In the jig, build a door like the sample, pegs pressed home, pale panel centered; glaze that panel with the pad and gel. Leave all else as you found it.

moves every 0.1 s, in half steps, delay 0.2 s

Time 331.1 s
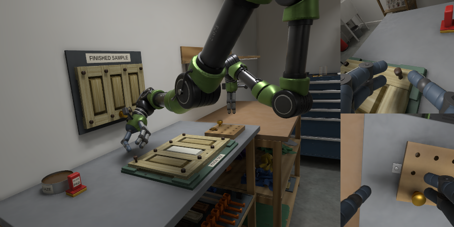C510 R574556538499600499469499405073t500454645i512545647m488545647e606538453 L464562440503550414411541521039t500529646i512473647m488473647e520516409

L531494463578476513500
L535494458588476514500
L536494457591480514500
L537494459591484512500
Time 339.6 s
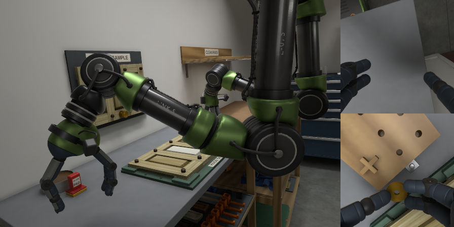C510 R541565500500600501531501405015t500484629i512516631m488516631e618538444 L454556353500600500419499441074t500546646i512455647m488455646e545538357

R457502347498494501500
R457504347
R458504346498496501500
R459506347497496499500
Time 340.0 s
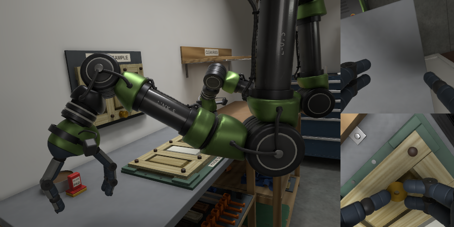C510 R533565473500600501533501406015t500484629i512516631m488516631e620537447 L454556353500600500419499441074t500546646i512455647m488455646e545538357

R464512366497494499500
R473524398
R484526436
R495518470
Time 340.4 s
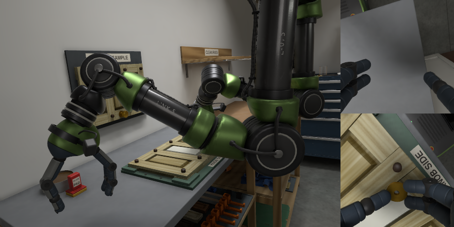C510 R525567445500600501536501407015t500484629i512516631m488516631e610538449 L454556353500600500419499442074t500546646i512455647m488455646e545538357

hold
hold
hold
R507506503
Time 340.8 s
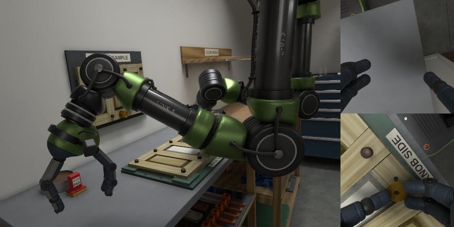C510 R524570439500600500537500407015t500484629i512516631m488516631e609538449 L454556353500600500419500442074t500546646i512455647m488455646e545538356

R512510504
R516514506
R516514506
R512512504
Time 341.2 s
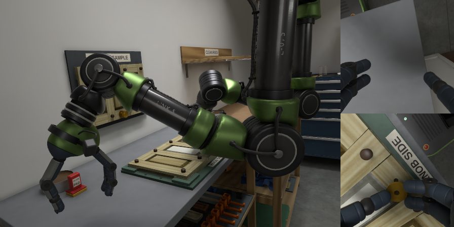C510 R525571439500600500537500407015t500484629i512516631m488516631e611538449 L454556353500600500419500442074t500546646i512455647m488455646e545538356

R507510503
R503508501
R502506499
R502504499
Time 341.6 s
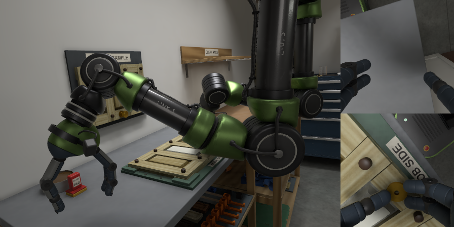C510 R526573440500600500537500407015t500484629i512516631m488516631e612538450 L454556353500600500419500441074t500546646i512455647m488455646e545538357

hold
hold
R503498501
hold
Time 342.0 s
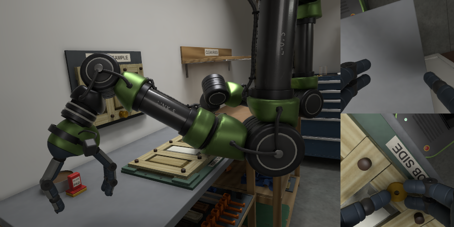C510 R526573440500600500537500407015t500484629i512516631m488516631e613538450 L454556353500600500419500442074t500546646i512455647m488455646e545538357

hold
R502500499
Rt500504498i500497499m500497499
Rt500501500i500499500m500499500
Rt500499500i500501500m500501500
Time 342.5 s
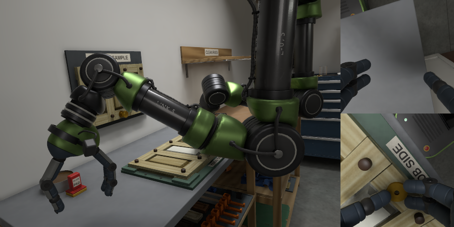C510 R526573440500600500537500407015t500484629i512516631m488516631e613538450 L454556353500600500419500442074t500546646i512455647m488455646e545538357

Rt500497500i500503500m500503500
hold
hold
hold
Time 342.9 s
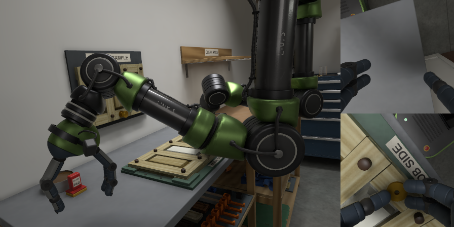C510 R526573440500600500537500407018t500482629i512517631m488517631e612538450 L454556353500600500419500441074t500546646i512455647m488455646e545538357

hold
R503492501
R503478501i500500499
R502462499
R502452499
R502454499t500499500
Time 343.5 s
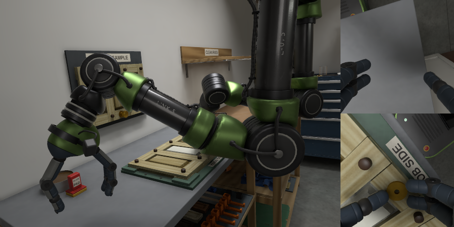C510 R526572440500600500537500407021t500481629i512519631m488519631e612538450 L454556353500600500419500442074t500546646i512455647m488455646e545538357

R503468501
hold
hold
hold
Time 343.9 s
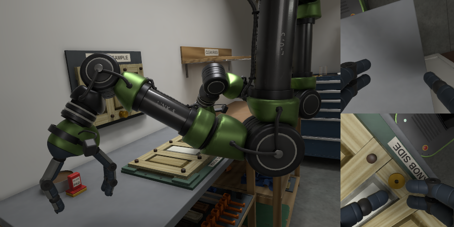C510 R526565440500600500537500407021t500480629i512519630m488519631e610538449 L454556353500600500419500442074t500546646i512455647m488455646e545538357

hold
Rt500496505i500504505m500504504
Rt500480515i500519514m500519513
Rt500460518i500539518m500539517
Rt500454511i500544511m500544511
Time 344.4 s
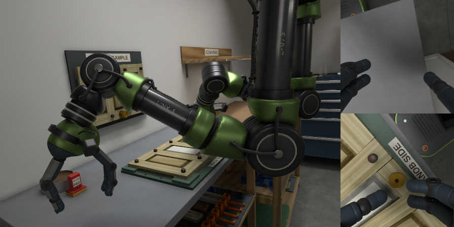C510 R526564440500600500537500407026t500478632i512521633m488521634e610538449 L454556353500600500419500442074t500546646i512455647m488455646e545538357

Ri500536503m500537503
Rt500481498i500521498m500521498
hold
hold
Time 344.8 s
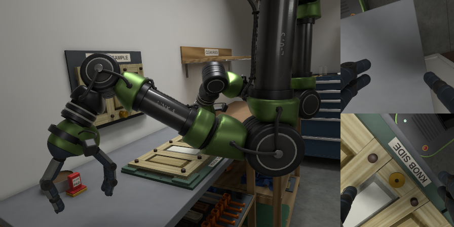C510 R526564440500600500537500407121t500430647i512569648m488569648e610538449 L454556353500600500419500442074t500546646i512455647m488455646e545538357

R507484517t500502500i500498500m500498500
R514470539t500511500i500489500m500490500
R526466576498502501500t500511500i500489500m500489500
R537476607497504499500t500510499i500490499m500490499
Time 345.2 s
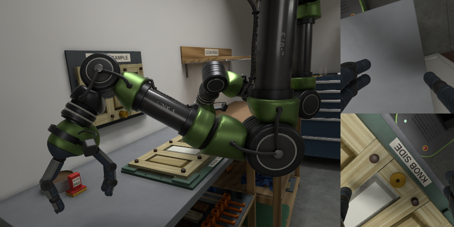C510 R527562443500600500537500407123t500429646i512570648m488570647e610538449 L454556353500600500419500442074t500546646i512455647m488455646e545538357

R544486629t500510499i500491499m500490499
R547490637499504498500t500510499i500490499m500489499
R548492638t500511500i500489500m500488500
R548494638500504500500t500512500i500488500m500487500
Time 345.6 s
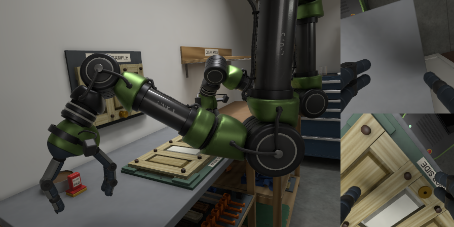C510 R533559463501600498535498406096t500443645i512556647m488556646e618538449 L454556353500600500419500442074t500546646i512455647m488455646e545538357

R546494640500504500500t500512500i500488500m500487500
R546494640500504500500t500512500i500488500m500488500
R547494641500504500500t500512500i500488500m500488500
R547494641500504500500t500512500i500488500m500488500
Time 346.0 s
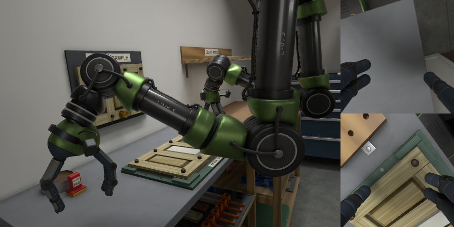C510 R541558487501600496533496406067t500457645i512542647m488541646e620537444 L454556353500600500419500441074t500546646i512455647m488455646e545538357

R547494641t500504500i500497500m500498500
R545494641500504500500t500510498i500492499m500492499
R545496638t500503500i500497500m500497500
R544498632499504498500t500504500i500495500m500496500
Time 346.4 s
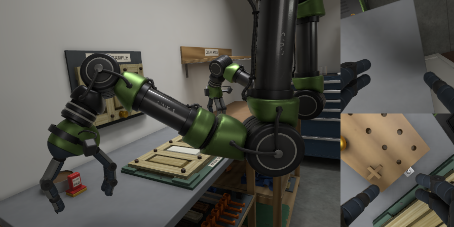C510 R548557508501600495531495405050t500466646i512534647m488533646e614538444 L454556353500600500419500442074t500546646i512455647m488455646e545538357

R537506607t500508498i500493499m500494499
R526512576t500521493i500484496m500484496
R515512541t500504500i500497500m500497500
Rt500493503i500504502m500505502
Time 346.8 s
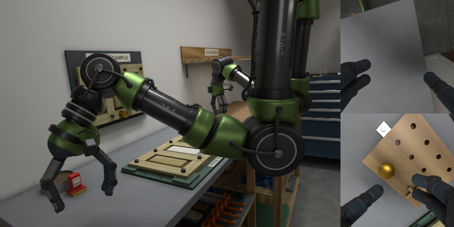C510 R555558530501600494529494405035t500474644i512527646m488526646e606538453 L454556353500600500419500442074t500546646i512455647m488455646e545538356

Rt500487504i500508502
R502498499m500505501
hold
R503502501
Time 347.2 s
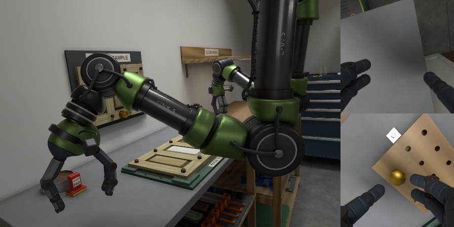C510 R556559533501600495529494404039t500471645i512528646m488527647e605538455 L454556353500600500419499442074t500546646i512455647m488455646e545538357

R502516499
R503530498
R503542498
R503544498502502499500
R502538499
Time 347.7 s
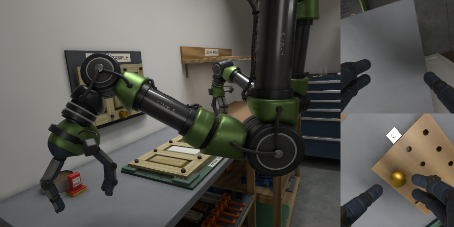C510 R556561534501600495529494404040t500471645i512528646m488528647e605538454 L454556353500600500419499442074t500546646i512455647m488455646e545538357

R502530499
R502518499
R502508499
hold
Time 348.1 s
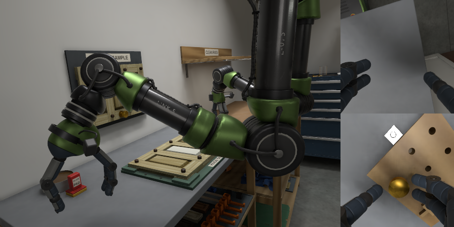C510 R556568533502600495528495404040t500471645i512528646m488528647e607538452 L454556353500600500419499442074t500546646i512455647m488455646e545538357

hold
Rt500504500i500496500m500496500
Rt500505500m500495500
Ri500496500m500495500
Rt500505500i500496500m500495500
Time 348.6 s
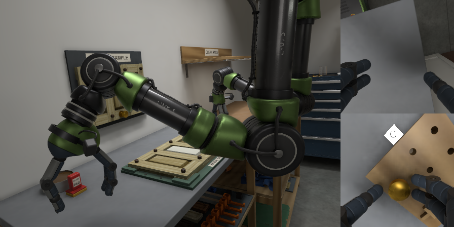C510 R556569533502600495528495404036t500473645i512526646m488526647e607538451 L454556353500600500419499442074t500546646i512455647m488455646e545538357

Rt500505500i500496500m500495500
Rt500505500i500496500m500495500
Rt500505500i500496500m500495500
Rt500499500i500496500m500500499
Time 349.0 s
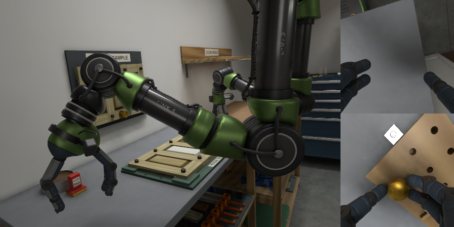C510 R556569533502600495528495404025t500479646i512521646m488521647e607538451 L454556353500600500419499442074t500546646i512455647m488455646e545538357

Ri500496500m500500499
Rt500505498i500498499m500495498
Rt500513496i500494498m500490498
Rt500515495i500493497m500489497
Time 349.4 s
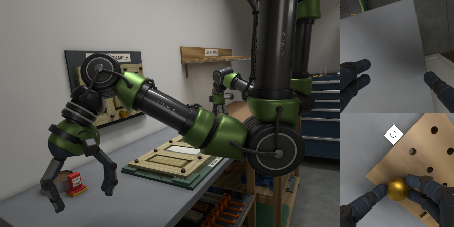C510 R556569533502600495528495404024t500478646i512519647m488520646e607538451 L454556353500600500419499442074t500546646i512455647m488455646e545538357

R502498499
R502488499i500492497m500489496
R502476499m500488496
R502460499i500491497
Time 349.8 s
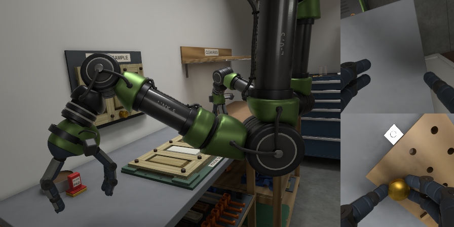C510 R556569533502600495528495404021t500481645i512519646m488520647e607538451 L454556353500600500419499442074t500546646i512455647m488455646e545538357

R502456499t500513495
R502464499t500514495m500487496
Rt500516494i500489496m500486495
Ri500488496m500485495
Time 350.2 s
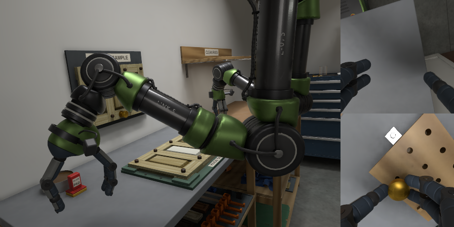C510 R557563533502600495528495404021t500481645i512519646m488520647e606538453 L454556353500600500419499442074t500546646i512455647m488455646e545538357

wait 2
R500496500 L502496499
R500488500e499488503 L502488499e498488501
R502474499e498476501 L502476499e500476500
R502460499e500460500 L502462499e500460500
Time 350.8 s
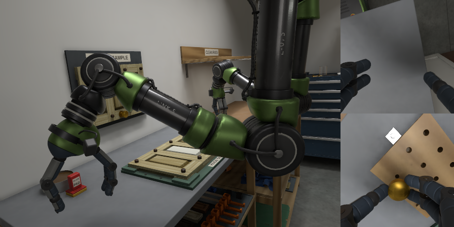C510 R556561534502600495528495404021t500481645i512519646m488519647e605538454 L454556353500600500419499441074t500546646i512455647m488455646e545538357

R503448498e498452501 L502450499e497452499
R502438499e496448505 L502436499e493448500
R502436499e496448505 L502436499e493448500
R502442499e498448504 L502442499e496448501
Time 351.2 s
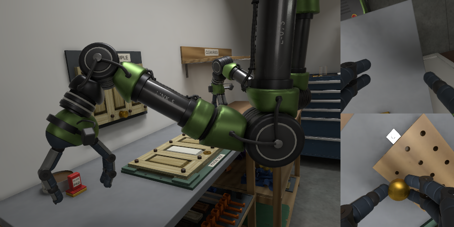C510 R556554533502600495528495404021t500481645i512519646m488519647e605530454 L454549353500600500419499441074t500546646i512455647m488455646e545530357

R502446499e498448501 L502448499e498448501
R502448499e498448501 L502448499e500448500
R502446499i500493498m500483494e498448501 L503446498e498448501
R502448499e500448500 L503450498e500448500
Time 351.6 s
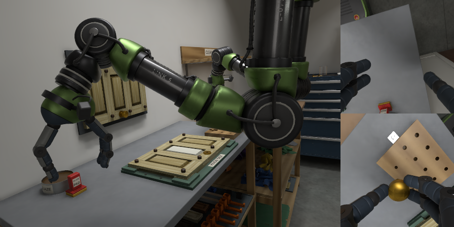C510 R556545534502600495528495404020t500481645i512516645m488520647e605523454 L454539353500600500419499442074t500546646i512455647m488455646e544524357

R502448499e500448500 L502450499e500448500
R502448499e500448500 L502450499e500448500
R502448499e500448500 L502448499e500448500
R502448499e498448501 L502446499e498448501
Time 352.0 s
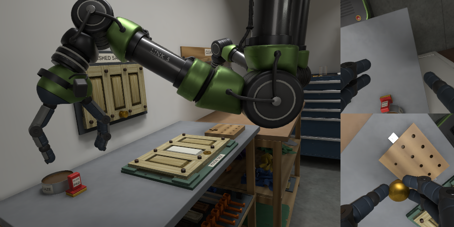C510 R556536534502600495528495404020t500481645i512516645m488520647e605514454 L454530353500600500419499441074t500546646i512455647m488455646e545514357

R502448499e498448501 L502446499e498448501
R502446499m500482493e498448501 L502446499e498448501
R502446499e498448501 L502448499e500448500
R502448499e500448500 L502450499e500448500
